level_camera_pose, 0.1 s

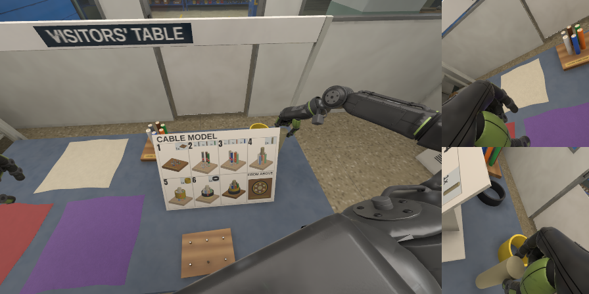R 257 471 473, 0 100 0, -81 0 59, 15, tips 15 26 124, 15 68 125, 6 45 62, -10 42 56, -22 42 51. L -439 315 154, 0 100 -1, 39 -1 -92, 25, tips 15 -19 124, 15 -74 126, 7 -43 74, -10 -41 66, -21 -39 60. Base. Head -22 50. Camera 1436, 0 77 64, 100 0 0
R564618368500600500419500559015t500500500i500500500m500500500r500500500l500500500 L390579289500600499539499408025t500500500i500500500m500500500r500500500l500500500 B500500500 E500500

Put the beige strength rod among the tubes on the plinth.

R564611368500600500419501559000t502522493i504478493r500502499 L390579289501600499539499408025
